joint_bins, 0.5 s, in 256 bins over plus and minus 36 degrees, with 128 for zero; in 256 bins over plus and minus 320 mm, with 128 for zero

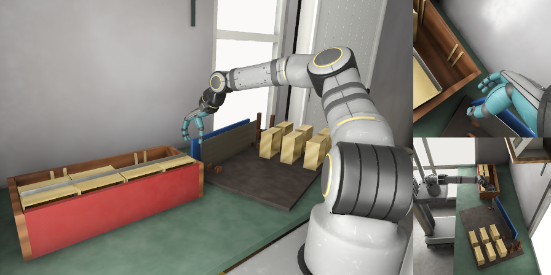R joints 54 55 64 77 -47 42 -2, 617 -101 154, -4 1 -100, 98 20 -3, 45, tips 13 10 105, 20 68 106, 6 68 106. Torso joints 585. Base. Camera -75 408 428, 74 -60 -30, -63 -78 2

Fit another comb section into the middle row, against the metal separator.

140 160 143 77 137 154 61 141 128 128 128 128 128 128 128 128 128 128 128 128 128
